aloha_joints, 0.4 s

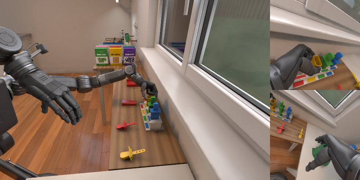R joints 131 12 -82 101 -94 98 -91, 435 47 262, 0 0 -100, 100 0 0, 96, tips 15 -12 123, 21 106 124, 4 106 125, -13 107 122, -28 104 102. L joints 65 50 -19 51 96 -63 13, 674 450 105, 27 -80 -53, -95 -30 -2, 26, tips 15 -18 124, 15 -73 125, 7 -45 62, -10 -42 56, -22 -42 51. Torso joints 184. Camera 723 -244 539, -17 86 -49, 98 21 2
[1.129, 0.872, -0.324, 0.896, 1.668, -1.099, 0.227, 0.27, 0.015, -0.018, 0.124, 0.015, -0.073, 0.125, 0.007, -0.045, 0.062, -0.010, -0.042, 0.056, -0.022, -0.042, 0.051, 2.287, 0.203, -1.426, 1.760, -1.634, 1.712, -1.594, 1.00, 0.015, -0.012, 0.123, 0.021, 0.106, 0.124, 0.004, 0.106, 0.125, -0.013, 0.107, 0.122, -0.028, 0.104, 0.102, 0.184]

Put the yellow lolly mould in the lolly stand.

[1.121, 0.861, -0.321, 0.872, 1.670, -1.096, 0.206, 0.11, 0.016, -0.030, 0.122, 0.016, -0.062, 0.123, 0.007, -0.045, 0.063, -0.011, -0.042, 0.057, -0.021, -0.041, 0.052, 2.287, 0.202, -1.426, 1.759, -1.634, 1.712, -1.594, 1.00, 0.015, -0.012, 0.123, 0.021, 0.106, 0.124, 0.004, 0.106, 0.125, -0.013, 0.107, 0.122, -0.028, 0.104, 0.102, 0.184]
